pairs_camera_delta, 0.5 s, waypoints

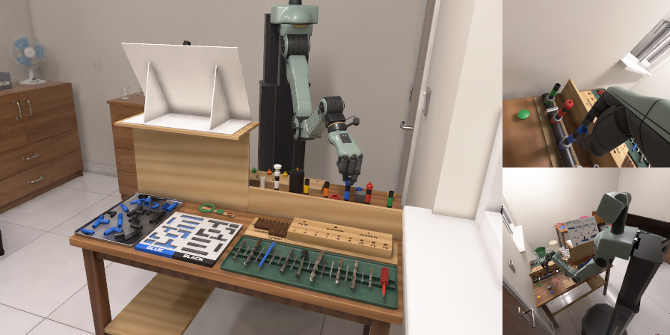R 336 38 1337, 0 94 33, 27 32 -91, 6, tips 20 39 149, 21 75 150, 8 54 75, -13 51 67. Base. Camera 642, 2 -94 -35

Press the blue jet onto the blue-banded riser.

position x=-1 y=+6 z=+2 rotation rx=+0.1 ry=+0.0 rz=+0.1 grip=-6 thumb thumb_x=+2 thumb_y=+16 thumb_z=-5 index index_x=+2 index_y=-16 index_z=-5 middle middle_x=+0 middle_y=+0 middle_z=+1 ring ring_x=+0 ring_y=+0 ring_z=+1 | base forward=+0 left=+0 turn_left=+0.0
